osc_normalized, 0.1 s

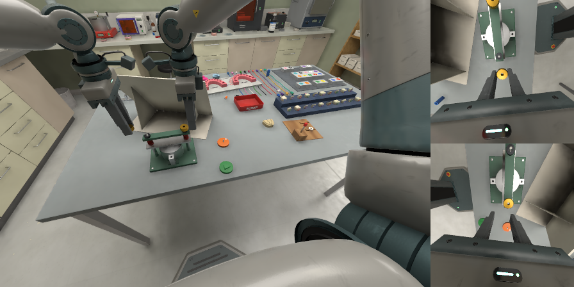R 531 -73 181, 0 0 -100, 98 -22 0, 45. L 562 138 184, 0 0 -100, -100 4 0, 31. Camera 131 -24 502, 64 -21 -74, -31 -95 0

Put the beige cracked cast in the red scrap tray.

[-0.030, -0.135, -0.023, 0.000, -0.001, 0.010, -0.15, 0.005, -0.045, -0.022, 0.000, 0.000, 0.000, 0.65]
